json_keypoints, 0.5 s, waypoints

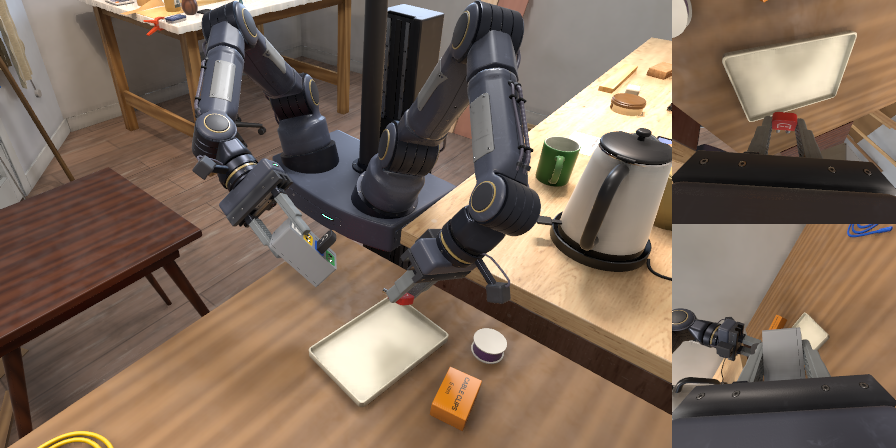R 489 319 173, 2 91 -42, 65 -33 -68, 45. L 381 467 93, 26 -44 -86, 91 -17 37, 31. Camera 841 798 641, -55 -59 -60, -73 68 0
{"right": {"points": [485.9, 209.8, 224.2, 467.4, 329.4, 195.5, 509.6, 307.7, 151.3]}, "left": {"points": [349.1, 520.5, 195.8, 403.8, 462.8, 102.4, 357.3, 471.5, 83.6]}}

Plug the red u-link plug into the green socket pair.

{"right": {"points": [497.5, 206.5, 216.8, 473.5, 324.9, 193.3, 505.0, 310.2, 151.0]}, "left": {"points": [340.1, 497.3, 229.8, 392.7, 448.8, 132.9, 378.1, 457.8, 122.6]}}
